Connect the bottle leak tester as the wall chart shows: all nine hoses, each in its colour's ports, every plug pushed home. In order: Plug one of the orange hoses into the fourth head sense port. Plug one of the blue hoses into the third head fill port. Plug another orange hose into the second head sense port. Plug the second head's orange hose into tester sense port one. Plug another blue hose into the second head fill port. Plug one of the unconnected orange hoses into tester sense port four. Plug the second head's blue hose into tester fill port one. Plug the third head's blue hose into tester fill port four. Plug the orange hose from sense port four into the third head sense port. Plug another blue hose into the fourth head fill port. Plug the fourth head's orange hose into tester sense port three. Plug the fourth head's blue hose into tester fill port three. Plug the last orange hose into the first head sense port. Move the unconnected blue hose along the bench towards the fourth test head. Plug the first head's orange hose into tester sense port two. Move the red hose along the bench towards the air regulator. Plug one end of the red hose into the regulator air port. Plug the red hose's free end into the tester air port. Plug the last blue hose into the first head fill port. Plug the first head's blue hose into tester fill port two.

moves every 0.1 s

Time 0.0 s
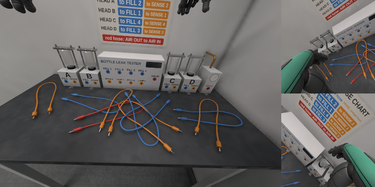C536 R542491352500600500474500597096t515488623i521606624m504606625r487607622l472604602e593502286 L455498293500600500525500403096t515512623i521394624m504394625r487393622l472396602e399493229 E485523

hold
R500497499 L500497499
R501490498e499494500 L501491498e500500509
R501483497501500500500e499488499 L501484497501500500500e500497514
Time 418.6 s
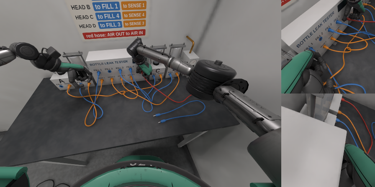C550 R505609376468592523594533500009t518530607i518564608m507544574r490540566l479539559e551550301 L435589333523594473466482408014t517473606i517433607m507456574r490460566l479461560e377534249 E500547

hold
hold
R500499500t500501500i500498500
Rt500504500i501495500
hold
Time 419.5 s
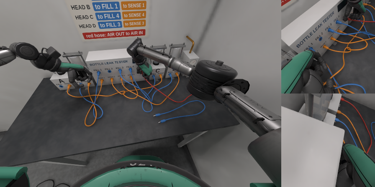C550 R505609375468592523594533500003t518534606i518560608m507544575r490540566l479539559e552550301 L435589333523594473466482408014t517473606i517433607m507456574r490460566l479461560e377534249 E500547

Rt503521487i505479486m500500497r500500497
Ri504481487m500500497r500500497l501501497
Rt503522486i505480487m500500497r500500497
Rm500500497r500500497l500500498
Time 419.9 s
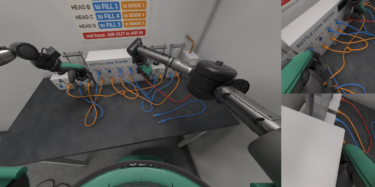C550 R505609375467592522594533500000t518535605i519558606m507544570r490540561l479540555e552550301 L435589333523594473466482408014t517473606i517433607m507456574r490460566l479461560e377534249 E500547

Rm500500497r500500497l500500498
hold
Rm500500497r500501497l500501498
R500499501
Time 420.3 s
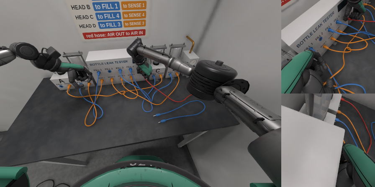C550 R505609375468592523594533500000t518536606i518558607m507544566r490541558l479540553e552550301 L435589333523594473466482408014t517473606i517433607m507456574r490460566l479461560e377534249 E500547

R500499502m500500497l500501498
R499499504m500501498r499501499
R499499506
R498499507
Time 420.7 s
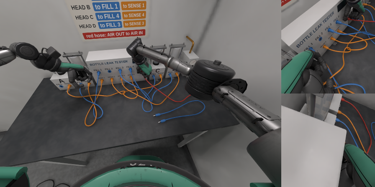C550 R504609376468592522594533500000t517536605i518558607m507545563r490542557l478541551e550550301 L435589333523594474466483408014t517473606i517433607m507456574r490460566l479461560e377534249 E500547

R498499508i505479486r500501499
R497499509
R497499509
R497499508
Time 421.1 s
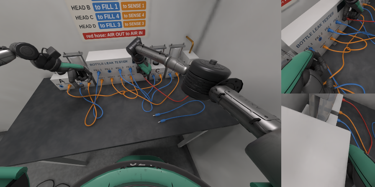C550 R504609378468592523594533499000t515537605i518558607m507545563r490542556l478541551e547550301 L435589333523594474466483408014t517473606i517433607m507456574r490460566l479461560e377534249 E500547

R497500506
R498499505
hold
R499499503t507519487
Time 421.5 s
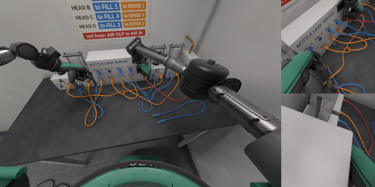C550 R504609379468592523594533499000t515537605i518559607m507545563r490543556l478541551e546549301 L435589334523594474466483408014t517473606i517433607m507456574r490460566l479461560e377534249 E500547

R501499499
R501499497
R502499495
hold
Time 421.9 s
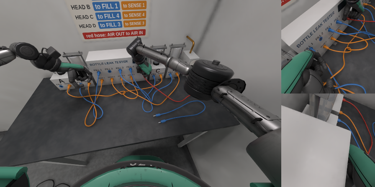C550 R504609377468592523594533500000t517536605i518558607m507545563r490543556l478541551e550550300 L435589333523593473466482408014t517473606i517433607m507456574r490460566l479461560e377534248 E500547

hold
hold
R501499498t503514493i503487493
R500499499t500503499i500497499
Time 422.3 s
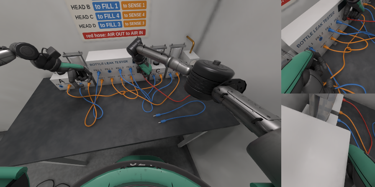C550 R505609377468592523594533500001t517535605i519557607m507545563r490543556l478541551e550550300 L435589333523593473466482408014t517473606i517433607m507456574r490460566l479461560e377534248 E500547

Rt500499500i500501500
Rt500499499
Rt500498499i500501499
Rt500498500i500501499
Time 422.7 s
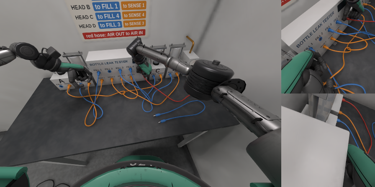C550 R504609377468592522594533500004t517533606i518559608m507545563r490543556l478541551e549550300 L435589333523594473466482408014t517473606i517433607m507456574r490460566l479461560e377534249 E500547

Rt500493501i499508499m500499503r500499502l500499502
Ri499509500m500499507r500499504l500499503
Rt500496500i499505500m500498507r500497505l501497504 Le499497500
Rm500500506r500499506l501499505 L509501498500504500500
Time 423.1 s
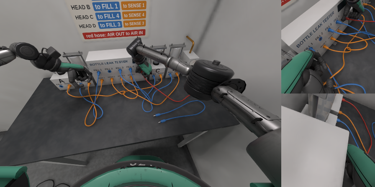C550 R504609377468592523594533500014t517526606i517568607m507543569r490541560l478540554e550550300 L435589333523594473466482408014t517473606i517433607m507456574r490460566l479461560e377533249 E500547

Ri500499500m500500504 L522502495501510499500
R503495497t500501500r500501503l500500503 L534505493501518499500e506495520
R506490491m500500502r500500502 L541507492501526499500
R513486486r500500502l500500502e530496502 L545509491501531498500
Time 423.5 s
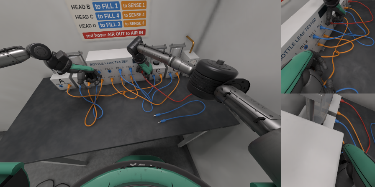C550 R505608376468592523594533500014t517527606i517567607m507543573r490541564l479539558e554550301 L446590331519594470448484416014t517473606i517433607m507456574r490460566l479461560e380532256 E500547

R520484483500499499500 L547512490501535497500
R530483482501498498500 L548513490501537497500
R539484482501496497500 L547514490501537497500
R548484485501495497500 L546513490500537496500
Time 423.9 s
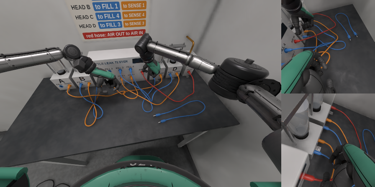C550 R518600368469592524595531503013t517527606i517567607m507543574r490541566l479539560e572549300 L468597326503594465409487460014t517473606i517433607m507456574r490460566l479461560e389534274 E500547

R554483488501494496500e552491487 L545513490500537496500
R557483491502494496500e550489483 L545513490500537497500e544511540
R558484495502494496500e547490480 L545514490499537497500e550511537
R558485498502494496500e542490478 L545514490499537497500e556512534
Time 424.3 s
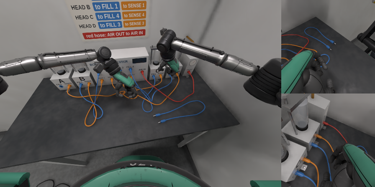C550 R538594364472593524596526511013t517527606i517567607m507543574r490541566l479539560e594545293 L484602323489594466401491507014t517473606i517433607m507456574r490460566l479461560e408539291 E500547

R558487500502494496500e538491476 L545515490499537497500e562514530
R555486502502495496500e533491476 L546515490498537498500e568514524
R551488502502496496500e528493477 L547517490498537499500e575515516
R545491502502496497500e523495479 L547517489498535499500e578514508
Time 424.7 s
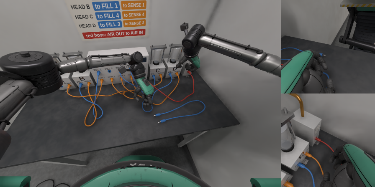C550 R565588365476594525596519521013t517527606i517567607m507543574r490541566l479539560e608541283 L506609318474593474424496564014t517473606i517433607m507456574r490460566l479461560e437545301 E500547

R540492502502497498500e519495481 L546516490498533499500e579514497
R534494501501498499500 L542516490499529499500e576515489
R528495500 L538515491499525499500
R518497500 L533513492500517500500
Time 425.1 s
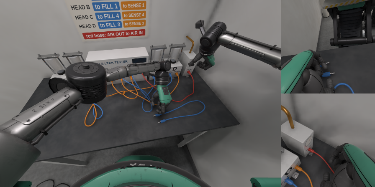C550 R579586366476594526595518524013t517527606i517567607m507543574r490541566l479539560e615540275 L522616315467593483454500589014t517473606i517433607m507456574r490460566l479461560e470552297 E500547

R508499500 L527511493501508500500e548512475
L516507496e526512483
L505504499
L500501501
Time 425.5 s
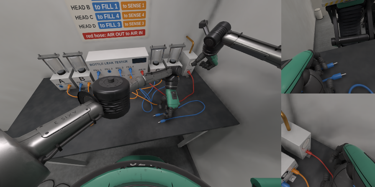C550 R582585366476594526595518524013t517527606i517567607m507543574r490541566l479539560e616540275 L531620312465593486465500594014t517473606i517433607m507456574r490460566l479461560e484556290 E500547

hold
hold
hold
L497504499t500497500i500503500
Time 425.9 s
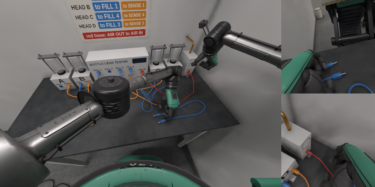C550 R582585366476594526595518524013t517527606i517567607m507543574r490541566l479539560e616540275 L531620312465593487465500594014t517473606i517433607m507456574r490460566l479461560e484556290 E500547

L493508497t501495499i501504499m500500499r500500499l500500499
L492512496t500498500i500501500m499500500r499500500l500499500
L493513497499500500500t501496498i501504498m500500499r500500499l500500499
L496513498t501490496i502510496m500500497r500500497l500500498
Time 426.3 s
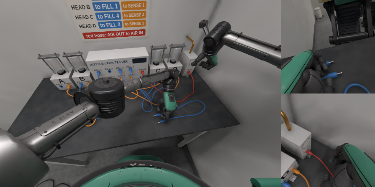C550 R582585366476594526595518524013t517527606i517567607m507543574r490541566l479539560e616540275 L529625311465593487465500594008t518469606i518436607m506456574r490460566l479461559e480558291 E500547

L498511498t500501500i500501500m500500501r500500501l500500501
L499509499i499496502m500500502l500500501
L498509500t499507504i498493504m500500502r500500502
L499505500
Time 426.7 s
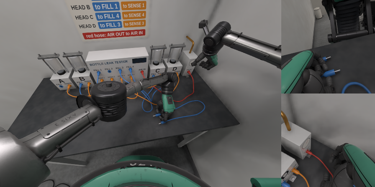C550 R582585366476594526595518524013t517527606i517567607m507543574r490541566l479539560e616540275 L528629311465593486465501593008t518469605i518437607m506457574r490460566l479461559e481560290 E500547

hold
hold
Lt499499501i500502501
Lt499496501i500504501
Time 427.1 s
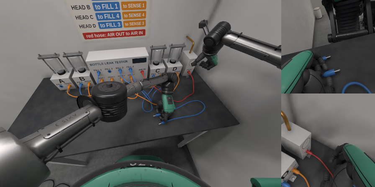C550 R582585366476594526595518524013t517527606i517567607m507543574r490541566l479539560e616540275 L528629311465593486465501594008t518469606i518437607m506457574r490460566l479461559e481560290 E500547

hold
Li501505500
Li501505500
Lt500494497i501507496m500500499r500500499l500500499
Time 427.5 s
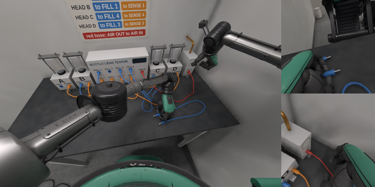C550 R582585366476594526595518524013t517527606i517567607m507543574r490541566l479539560e616540275 L528628311465593486465501594003t518467606i519441608m506457574r490460566l479461559e481560290 E500547

Lt502485491i503514490m500500497r500500497l501500497
Lt503478486i505520486
Li504519488m500500497r500500497l501499497
Lt502479487i504520488m500500497r500500497
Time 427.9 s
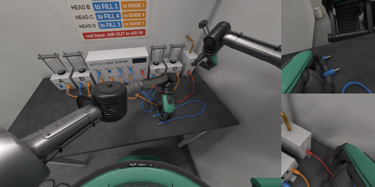C550 R582585366476594526595518524013t517527606i517567607m507543574r490541566l479539560e616540275 L528629311465593486465501594000t519465605i519442606m506457571r490460563l479461556e481560289 E500547

Lm500500497r500500497l500500498
Li504520487m500500497r500500497l500500498
hold
L499500499m500500497r500499497l500499498
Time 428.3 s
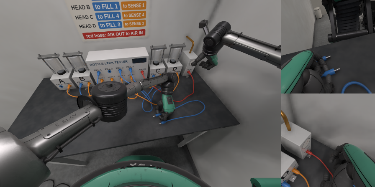C550 R582585366476594526595518524013t517527606i517567607m507543574r490541566l479539560e616540275 L528629311465593486464501593000t519464605i519442607m507456567r490460559l479460554e481560289 E500547

L498494500
L497485502m500500497l500499498
L495475507t501483489i503518489r499499498
L492470511500497500500t501487492i503514492m500500497l500499498
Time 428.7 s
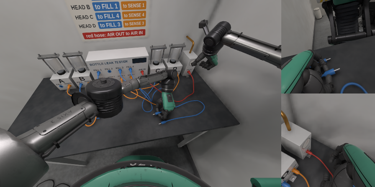C550 R582585366476594526595518524013t517527606i517567607m507543574r490541566l479539560e616540275 L527623312465593486465500594000t519464605i519442607m507456564r490459557l478459551e477558292 E500547

L487466517501487501500t500491495i501510495m500499498r500499498e470485517
L483464522502477501500t500490495i502511495r500499499e459485519
L480466525502471501500m500499500r500498500e454487516
L479468526501469501500t501487493i503513492e455489511
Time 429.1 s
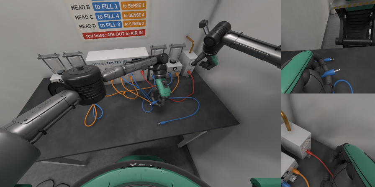C550 R582585366476594526595518524013t517527606i517567607m507543574r490541566l479539560e615540275 L521610319468593481444498583001t518465606i518442608m507456562r490458555l478458550e461552299 E500547

L479471525501468502500t502485491i503515490l500500501e455490507
L479473523501468502500t501489494i502511493e454491504
R500499499 L477476521501468502500t501491495i502509495e453492500
L475478519501468502500e453493497
